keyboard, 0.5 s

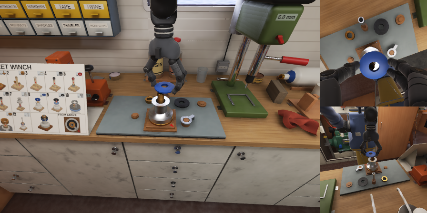R 17 292 493, 3 100 0, 89 -2 -45, 73, tips 0 -48 176, 15 47 178, -15 48 178. Camera 498, 0 63 77, 100 0 0

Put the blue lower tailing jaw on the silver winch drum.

> a13 f10 s7 x15
